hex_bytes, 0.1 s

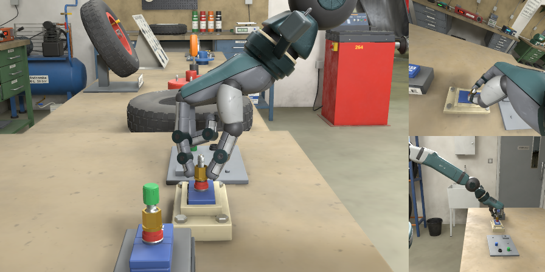R -6 177 511, -13 94 -32, -92 0 39, 4, tips 15 32 124, 16 59 126, 7 44 63. Camera 240, 0 26 96, 100 1 0

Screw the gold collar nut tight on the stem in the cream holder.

8127FD80286B6B9646E81800800800800800800800800800
